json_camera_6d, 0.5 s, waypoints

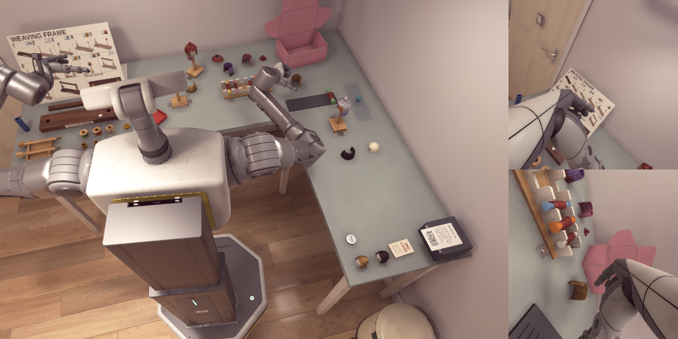R 164 -401 1502, 73 21 65, -19 -86 48, 62, tips 10 -3 134, 16 104 135, 7 47 80, -11 44 71. L -607 -357 1123, 56 -37 74, 82 39 -42, 104, tips 9 10 133, 25 -112 135, 6 -113 135, -11 -113 131. Base. Camera 1954, -1 -53 -85
{"right": {"position": [0.164, -0.401, 1.502], "rotation": [-0.662, 0.473, 0.582, -0.188, -0.856, 0.482], "gripper": 0.062, "thumb": [0.010, -0.003, 0.134], "index": [0.016, 0.104, 0.135], "middle": [0.007, 0.047, 0.080], "ring": [-0.011, 0.044, 0.071]}, "left": {"position": [-0.607, -0.357, 1.123], "rotation": [0.132, -0.839, -0.527, 0.817, 0.394, -0.422], "gripper": 0.104, "thumb": [0.009, 0.010, 0.133], "index": [0.025, -0.112, 0.135], "middle": [0.006, -0.113, 0.135], "ring": [-0.011, -0.113, 0.131]}, "base": [0.000, 0.000, 0.000]}

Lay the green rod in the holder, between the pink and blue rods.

{"right": {"position": [0.336, -0.375, 1.503], "rotation": [-0.668, 0.472, 0.576, -0.188, -0.855, 0.483], "gripper": 0.062, "thumb": [0.009, -0.002, 0.134], "index": [0.016, 0.104, 0.135], "middle": [0.007, 0.047, 0.081], "ring": [-0.011, 0.044, 0.070]}, "left": {"position": [-0.607, -0.357, 1.123], "rotation": [0.133, -0.839, -0.527, 0.817, 0.394, -0.421], "gripper": 0.104, "thumb": [0.009, 0.010, 0.133], "index": [0.025, -0.112, 0.135], "middle": [0.006, -0.113, 0.135], "ring": [-0.011, -0.113, 0.131]}, "base": [0.000, 0.000, 0.000]}
